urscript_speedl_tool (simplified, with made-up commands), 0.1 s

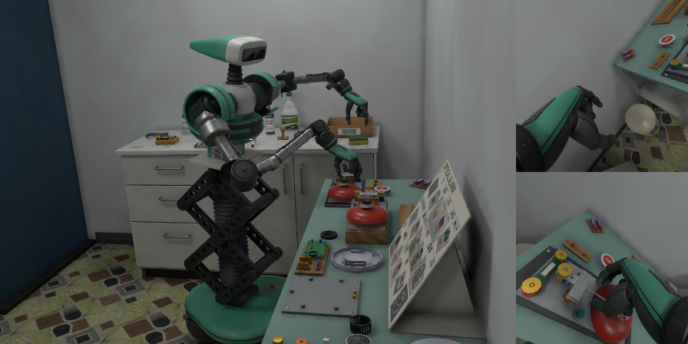R 295 586 1891, 0 100 0, 97 0 -24, 30, tips 15 25 124, 24 69 125, 6 70 125, -10 40 66, -22 39 60. L 403 455 2263, 1 100 0, -83 1 55, 41, tips 15 -9 125, 15 -85 126, 6 -43 74, -10 -40 66, -21 -39 59. Base. Camera 648, -2 28 96, 100 7 0

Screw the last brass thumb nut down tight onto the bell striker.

right: speedl(in_tool([-0.068, -0.033, -0.142, 0.01, 0.00, 0.04]), a=5)
right: rq_move(176)
right: set_thumb([0.000, 0.000, 0.000])
right: set_index([0.000, 0.000, 0.000])
right: set_middle([0.000, 0.000, 0.000])
right: set_ring([0.000, 0.000, 0.000])
right: set_little([0.000, 0.000, 0.000])
left: speedl(in_tool([0.000, 0.000, 0.000, 0.00, 0.00, 0.00]), a=5)
left: rq_move(148)
left: set_thumb([0.000, 0.000, 0.000])
left: set_index([0.000, 0.000, 0.000])
left: set_middle([0.000, 0.000, 0.000])
left: set_ring([0.000, 0.000, 0.000])
left: set_little([0.000, 0.000, 0.000])
set_base([0.000, 0.000, 0.00])
